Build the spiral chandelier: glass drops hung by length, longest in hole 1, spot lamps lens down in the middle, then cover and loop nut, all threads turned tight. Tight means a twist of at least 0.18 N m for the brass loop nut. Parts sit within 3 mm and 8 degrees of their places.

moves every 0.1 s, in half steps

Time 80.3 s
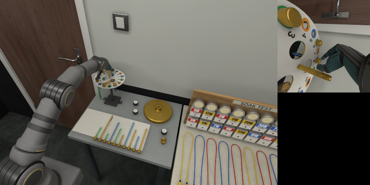C543 R458655469557571541443499582011t513523604i513557605m505536561e431601355

R440460515524508511500
R426460511529512517500
R415466502533518527500
R404474488537524537500
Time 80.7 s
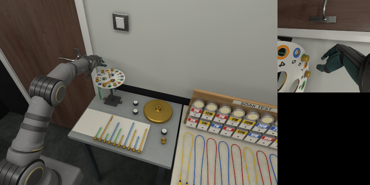C543 R448649471554569548448483584011t513523604i513556605m505536562e425595353

R405488471535532547500e443456474
R416506453532538552500e449458471
R436524437525542553500e462464470
R455540425519544553500
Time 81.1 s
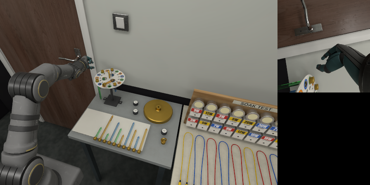C543 R429649464542574553479451585011t513523604i513556605m505536562e416588349

R468550415513546553500
R479558410511548550500
R488564405509550548500
R495568401507550546500
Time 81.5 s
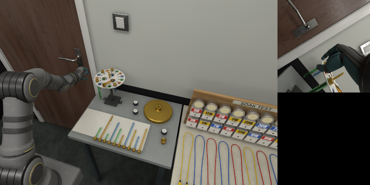C543 R424659448532581548520444580011t513523604i513556605m505536562e412584344

R503568397505550544500
R506568394504550540500
R511566391504552537500
R514564389504554534500
